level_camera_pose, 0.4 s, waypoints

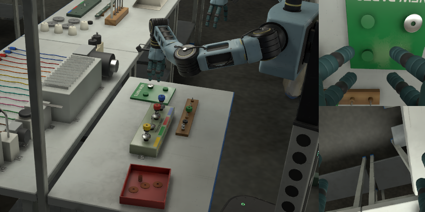R 303 696 2150, 0 100 0, -48 0 -88, 112, tips 19 -66 131, 19 66 131, -19 66 131, -19 -66 131. L 36 872 1900, 1 100 -1, 23 1 97, 39, tips 18 28 131, 19 -28 131, -19 -27 131, -19 27 131. Base. Camera 981, 3 47 88, 100 -6 0
R576674787500600500452500412112t500500500i500500500m500500500r500500500 L509718725501600499523501597039t500500500i500500500m500500500r500500500 B500500500

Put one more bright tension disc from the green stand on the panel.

R576674788500600500452500412112 L509729743500600500523500597038
